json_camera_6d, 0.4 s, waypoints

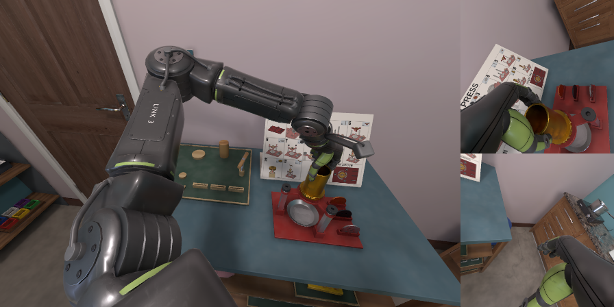R 498 290 150, 0 79 62, 77 -39 50, 96, tips 15 -12 123, 21 106 124, 4 106 125, -13 107 122, -28 104 102. L 256 53 500, -1 78 62, -85 33 -42, 49, tips 16 -15 125, 23 -78 125, 6 -79 126, -9 -41 57, -21 -41 51. Base. Head 51 38. Camera 573, 0 -79 -62
{"right": {"position": [0.498, 0.290, 0.150], "rotation": [-0.632, -0.479, 0.609, 0.775, -0.390, 0.498], "gripper": 0.096, "thumb": [0.015, -0.012, 0.123], "index": [0.021, 0.106, 0.124], "middle": [0.004, 0.106, 0.125], "ring": [-0.013, 0.107, 0.122], "little": [-0.028, 0.104, 0.102]}, "left": {"position": [0.256, 0.053, 0.500], "rotation": [0.535, 0.527, -0.661, -0.845, 0.327, -0.423], "gripper": 0.049, "thumb": [0.016, -0.015, 0.125], "index": [0.023, -0.078, 0.125], "middle": [0.006, -0.079, 0.126], "ring": [-0.009, -0.041, 0.057], "little": [-0.021, -0.041, 0.051]}, "base": [0.000, 0.000, 0.000], "head": [0.886, 0.665]}

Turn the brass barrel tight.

{"right": {"position": [0.498, 0.291, 0.149], "rotation": [-0.632, -0.478, 0.610, 0.775, -0.390, 0.498], "gripper": 0.096, "thumb": [0.015, -0.012, 0.123], "index": [0.021, 0.106, 0.124], "middle": [0.004, 0.106, 0.125], "ring": [-0.013, 0.107, 0.122], "little": [-0.028, 0.104, 0.102]}, "left": {"position": [0.256, 0.053, 0.501], "rotation": [-0.066, 0.620, -0.782, -0.998, -0.044, 0.050], "gripper": 0.034, "thumb": [0.015, -0.038, 0.120], "index": [0.022, -0.068, 0.124], "middle": [0.006, -0.067, 0.123], "ring": [-0.010, -0.042, 0.056], "little": [-0.021, -0.041, 0.051]}, "base": [0.000, 0.000, 0.000], "head": [0.886, 0.665]}
